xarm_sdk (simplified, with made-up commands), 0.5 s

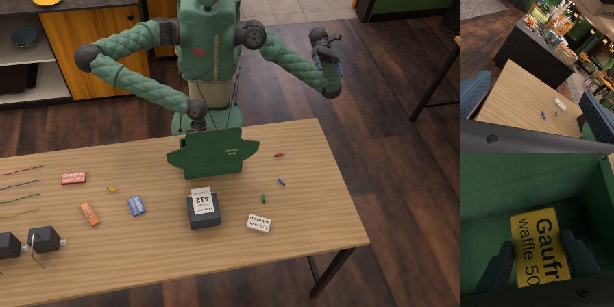R 823 6 60, 52 11 -85, 20 -98 0, 57. L 531 547 301, 99 14 -10, 17 -89 43, 110. Base. Camera 1783 81 1423, -58 3 -81, 0 100 4
right.set_servo_cartesian([823.4, 6.0, 60.1, -179.9, -31.9, 11.3])
right.set_gripper_position(442)
left.set_servo_cartesian([531.0, 547.5, 301.5, 103.2, -64.0, 86.1])
left.set_gripper_position(850)
base.move(0.0, 0.0, 0.0)

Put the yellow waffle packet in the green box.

right.set_servo_cartesian([836.1, 9.0, 22.1, -180.0, -31.8, 11.4])
right.set_gripper_position(542)
left.set_servo_cartesian([531.0, 547.4, 301.6, 103.1, -64.1, 86.2])
